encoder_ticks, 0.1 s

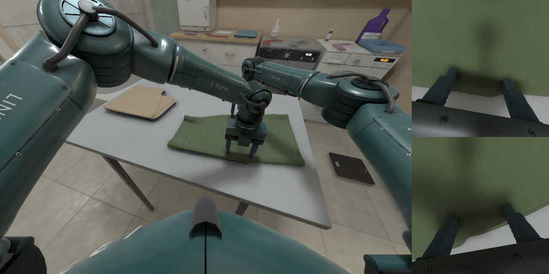R joints 92 17 -97 47 -83 86 -136, 620 -162 821, 0 1 -100, 23 97 1, 70. L joints 114 -12 -120 78 -56 64 62, 411 -118 823, 0 -1 -100, -24 -97 1, 70. Torso joints 265. Base. Head 0 45. Camera 111 0 1196, 71 0 -71, 0 -100 0
3093,2238,941,2587,1100,3026,499,70,3343,1908,683,2934,1406,2772,2755,70,265,0,0,2048,2047,2559

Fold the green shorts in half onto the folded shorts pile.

3088,2237,940,2586,1098,3022,498,70,3337,1906,678,2933,1402,2767,2757,70,265,0,0,2048,2048,2559
